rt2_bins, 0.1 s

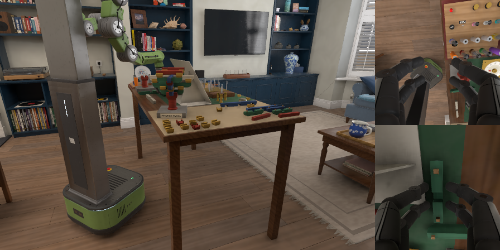R 466 -205 846, 7 -7 -100, -76 65 -10, 26, tips 18 -21 147, 18 21 147, -18 21 146, -18 -21 147. L 613 330 1201, 0 0 -100, 67 -74 0, 44, tips 18 30 146, 18 -30 147, -18 -30 147, -18 30 147. Base. Camera -872 -1204 1158, 81 48 -33, 50 -86 -1

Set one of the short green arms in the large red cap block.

0 128 128 128 128 128 128 221 128 128 128 128 128 128 128 128 128 128 129 128 128 128 128 128 128 128 166 128 128 128 128 128 128 128 128 128 128 128 128 128 128 128
